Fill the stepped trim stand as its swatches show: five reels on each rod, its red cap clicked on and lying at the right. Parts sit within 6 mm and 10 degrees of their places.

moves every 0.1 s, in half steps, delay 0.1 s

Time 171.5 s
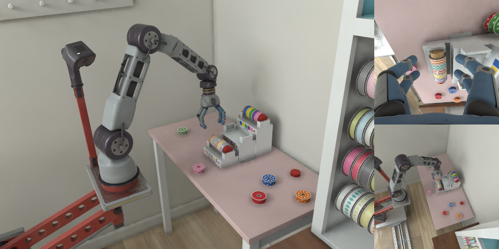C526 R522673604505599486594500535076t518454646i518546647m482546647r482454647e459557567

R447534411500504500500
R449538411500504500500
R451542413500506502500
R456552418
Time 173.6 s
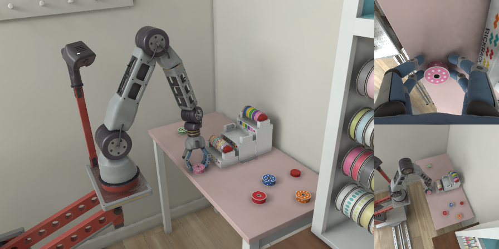C526 R503708570504599485596501529040t518472647i518528647m482535647r482466647e467559561

R500480502t500501499i500496498m500491498r500510498
R502458504t500505497i500489496m500480496r500520496
R507428514500498500500t500512495i500480492m500471492r500529492
R513408527t500513495i500481492m500471491r500529491
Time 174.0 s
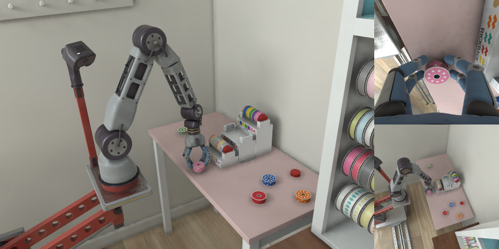C526 R503704570504599485596501529029t518477645i518521645m482534647r482466647e463557559

R527408549500496500500t500508497i500488495
R538424568500494500500t500502499i500497499
R544440582500494502500m500472492
R549450587500494500500
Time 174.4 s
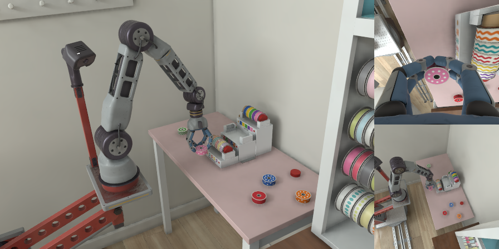C526 R509685582505599485595500532000t518489641i518504638m482533646r482467646e453552557

R553460591500494500500i500501501
R553464593500494500500
R557470593500494500500
R559474593500494500500
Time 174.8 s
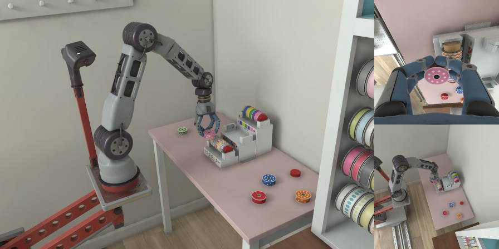C526 R519677599505599485593501535001t518488641i518505639m482533646r482467646e457555563

R561478593500494500500
R563480591500494500500
R567484591502494500500
R571486588502494498500
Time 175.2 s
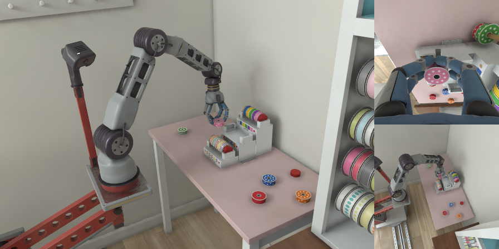C526 R531672618505599485592502540001t518488641i518505640m482533646r482467646e465563574

R577488582500494498500
R580490578
R584498568502496500500
R579502556502496500500
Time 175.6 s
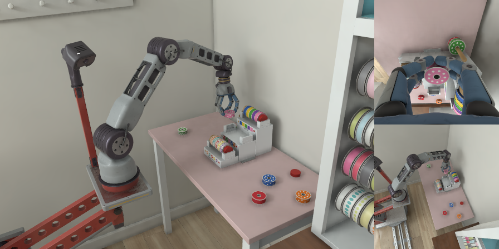C526 R547669636505599485590502543001t518488641i518505640m482533646r482467646e477576586

R558510537
R533516522500498498500
R515510509
hold
